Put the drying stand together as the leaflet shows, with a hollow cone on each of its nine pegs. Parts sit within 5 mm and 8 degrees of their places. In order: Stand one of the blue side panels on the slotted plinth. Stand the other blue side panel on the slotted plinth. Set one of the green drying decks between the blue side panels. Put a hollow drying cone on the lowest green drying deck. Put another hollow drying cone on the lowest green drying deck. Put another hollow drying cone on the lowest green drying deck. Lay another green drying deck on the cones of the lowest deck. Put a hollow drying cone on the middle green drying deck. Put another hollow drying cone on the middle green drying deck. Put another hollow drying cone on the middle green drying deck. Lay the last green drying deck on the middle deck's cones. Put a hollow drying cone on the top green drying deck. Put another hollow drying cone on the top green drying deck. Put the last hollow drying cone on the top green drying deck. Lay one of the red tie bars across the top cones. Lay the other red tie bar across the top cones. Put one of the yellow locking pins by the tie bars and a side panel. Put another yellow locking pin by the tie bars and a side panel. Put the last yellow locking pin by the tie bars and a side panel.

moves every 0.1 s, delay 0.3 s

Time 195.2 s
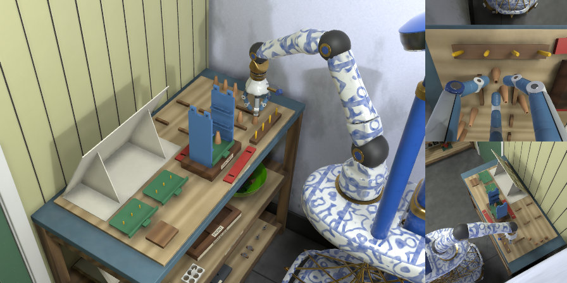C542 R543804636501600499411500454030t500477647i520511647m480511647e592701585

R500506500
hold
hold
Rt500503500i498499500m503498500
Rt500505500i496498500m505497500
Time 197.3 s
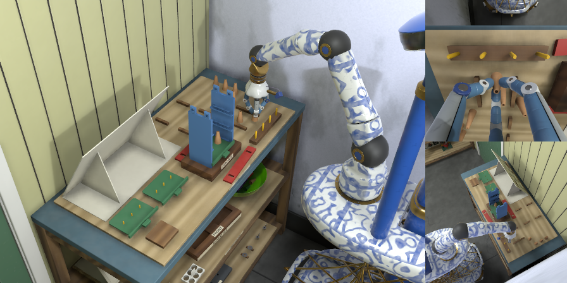C542 R543802633501600500411501454011t500487647i513507646m489506647e593700584

R494471451
R494471450
R493471450
R494471450
R494471451
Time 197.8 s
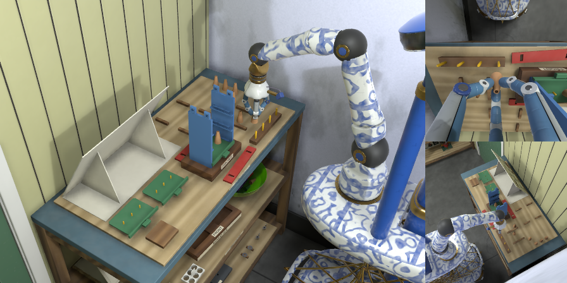C542 R540787610501600500411501455011t500487647i513507646m489506647e599690568

R493473451
R491479454
R487499463
R481520471
R477538479
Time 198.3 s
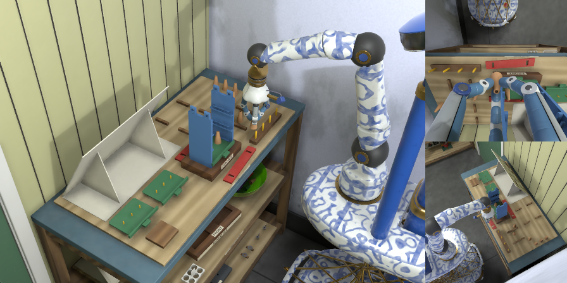C542 R536771582501600501411501455011t500487647i513507646m489506647e608684552

R474543484499500500500
R472537493
R469526503
R467515514
R466507521
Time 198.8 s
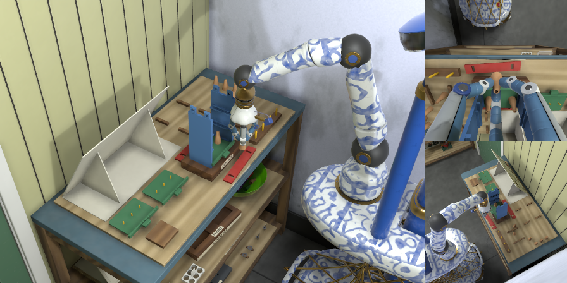C542 R526786572502600500411502454011t500487647i513507646m489506647e599687555

R465503524
R465502523
R471502519t500506497m506495496
R479502514
R490501508500500501500
